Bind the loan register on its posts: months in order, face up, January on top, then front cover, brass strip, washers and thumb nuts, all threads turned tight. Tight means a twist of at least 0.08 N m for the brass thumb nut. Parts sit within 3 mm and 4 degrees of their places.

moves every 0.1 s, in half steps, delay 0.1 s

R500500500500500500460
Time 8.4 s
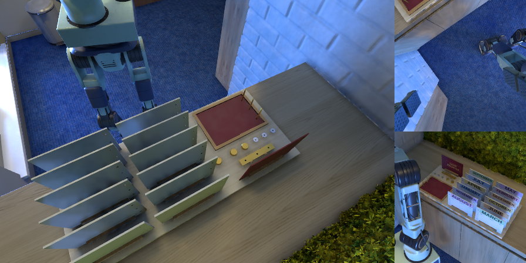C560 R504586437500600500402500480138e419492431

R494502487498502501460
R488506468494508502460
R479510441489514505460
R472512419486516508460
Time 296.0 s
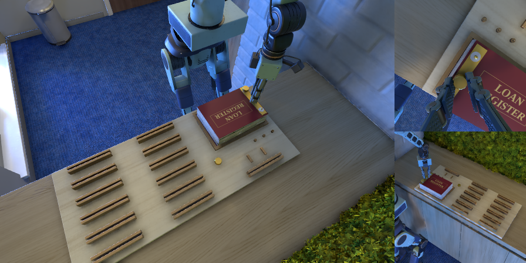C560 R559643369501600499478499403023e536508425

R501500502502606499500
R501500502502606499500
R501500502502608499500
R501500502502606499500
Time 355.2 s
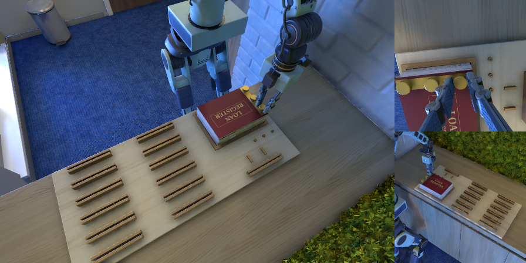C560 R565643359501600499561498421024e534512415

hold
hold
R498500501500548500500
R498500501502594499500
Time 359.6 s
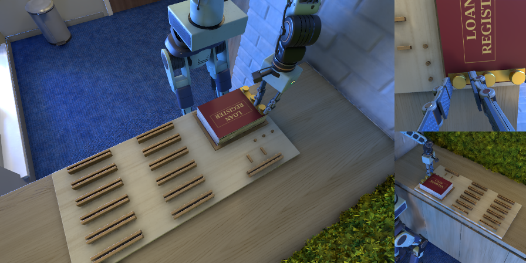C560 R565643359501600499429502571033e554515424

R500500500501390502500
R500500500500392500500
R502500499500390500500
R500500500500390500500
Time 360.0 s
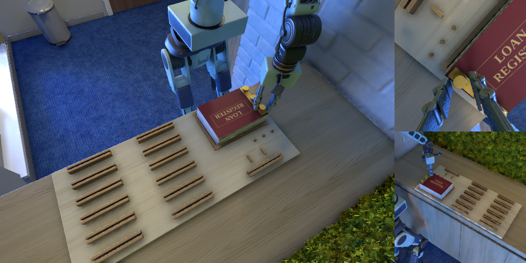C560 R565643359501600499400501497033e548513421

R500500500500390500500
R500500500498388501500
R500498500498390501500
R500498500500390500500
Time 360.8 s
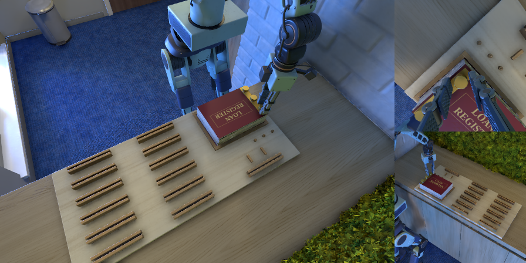C560 R565643359501600499513499401033e537512416

R500500500500420500500
R500500500500450500500
R500500500500476500500
hold
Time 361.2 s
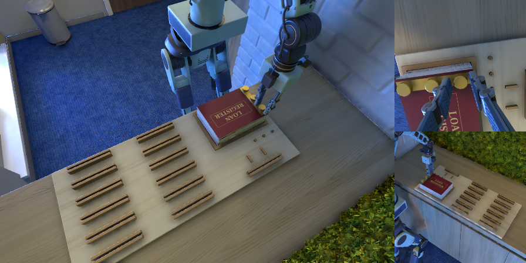C560 R565643359501600499559498419033e534512414

hold
R500500500500502500467
hold
R500500500500500500500
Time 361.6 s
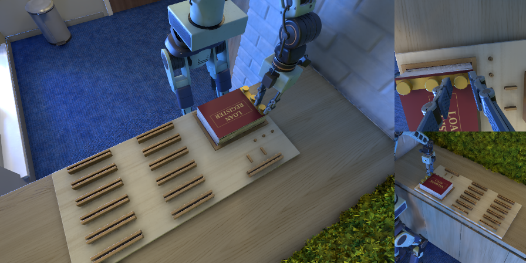C560 R565643359501600499561498421030e534512414

hold
hold
hold
hold
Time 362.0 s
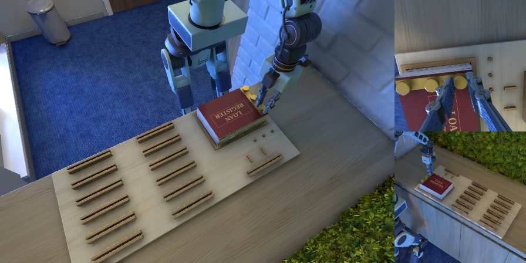C560 R565643359501600499561498421023e534512414

hold
R498500501500546500500
R498500501500592500500
R499500503502610499500
R499500503502610499500
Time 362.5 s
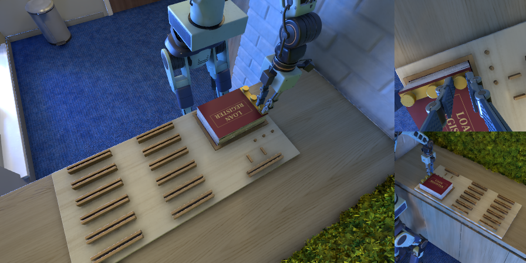C560 R565643359501600498531498405023e536512415

R499500503502610499500
R499500503502614499500
R499500503502612499500
R499500503502612499500
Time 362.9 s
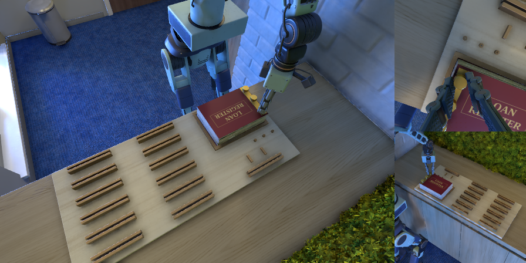C560 R565643358501600498451499413023e540512418

R497502503504614498500e530506513
R497502503503614497500
R499502503502612499500
R500502504502610499500
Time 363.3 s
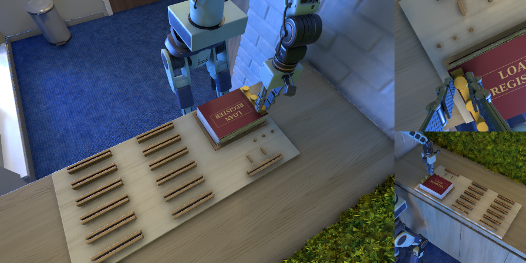C560 R565643358501600498402501479023e546513421

R500502504502612499500
R500502504502612499500
R500502504501610497500
R499502503501610497500
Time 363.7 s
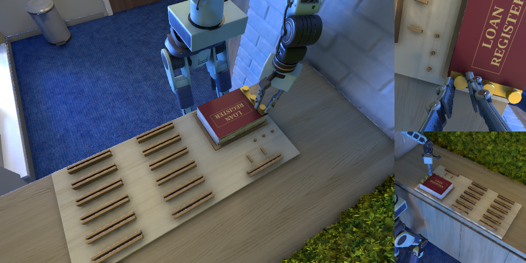C560 R565643358501600498413501550023e552514423

R499502503502610499500
R499502503500612500500
R499502503500612500500e543518519
R499502503502612499500
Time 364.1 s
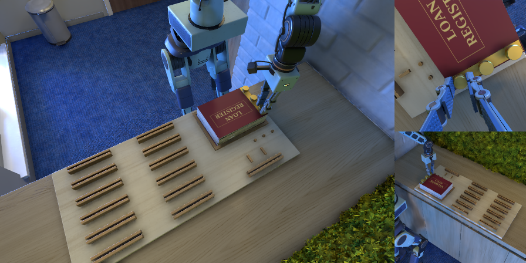C560 R565643359501600498488502599023e559517426

R499502503502612499500
R499502503502610499500
R501502502500598500500
R502502499501580502500
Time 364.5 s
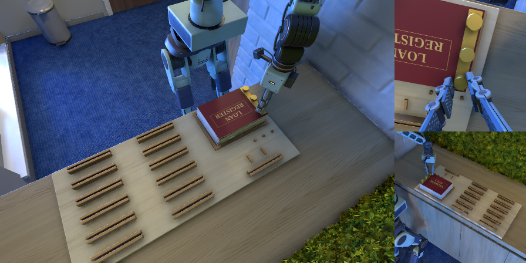C560 R565643359502600499564500577025e567521430

R499502498501562502500
R499500498500552500500
R499500498500542500500
R499500498500530500500
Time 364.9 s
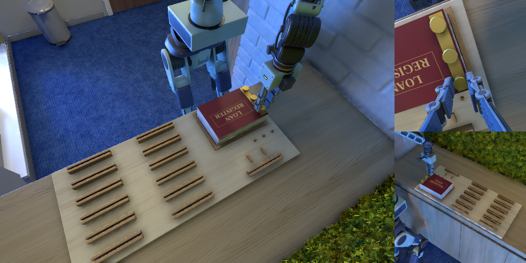C560 R565643359501600499593499538024e573524432

R499500498498516501500
hold
hold
R497500499500502500512
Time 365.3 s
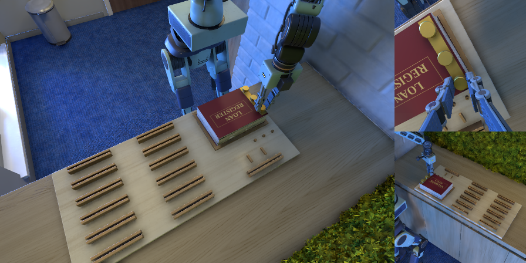C560 R565643359501600499597499525024e574525432

hold
hold
hold
R503498501500500500524
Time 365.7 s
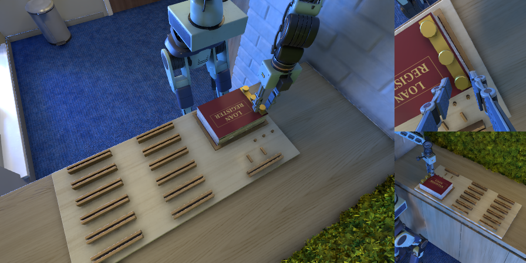C560 R565643359501600498597499525036e574525432

R501482502
R497462503
R489440511
R480424519e471464543
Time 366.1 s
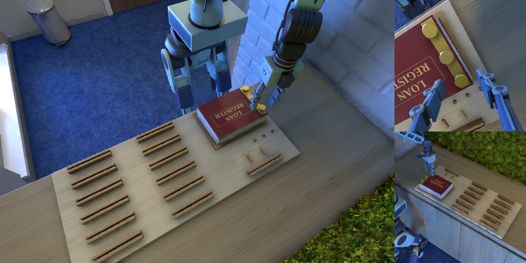C560 R565641359501600498597499524059e572523434

R476418525
R478426525
R482444519
R489464511
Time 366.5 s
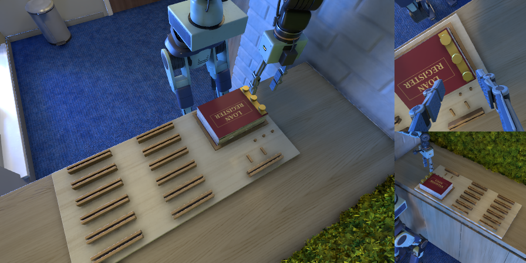C560 R560622364502600498597499524060e564515444

R495480504
R496490502
hold
hold
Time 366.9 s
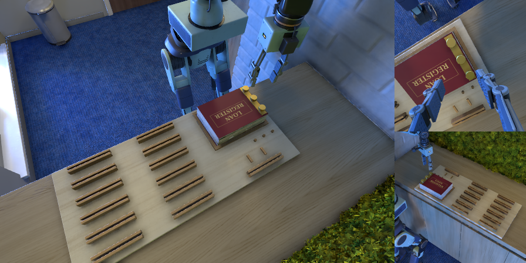C560 R558617366501600498597499524060e561513447

R500500500
hold
hold
hold
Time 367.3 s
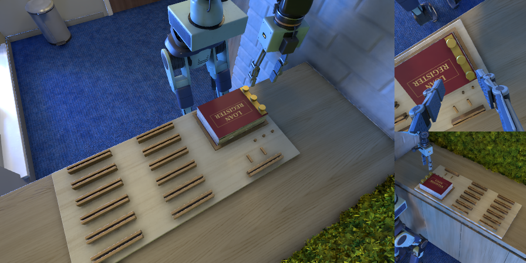C560 R558617366501600499597499524060e561513447

hold
hold
hold
hold
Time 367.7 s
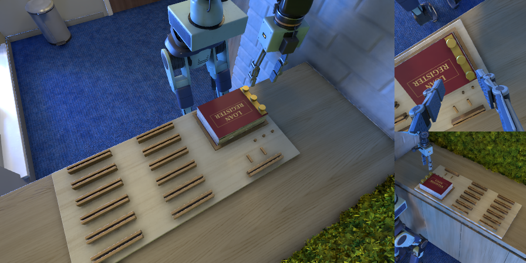C560 R558617366501600499597499524060e561513447

done
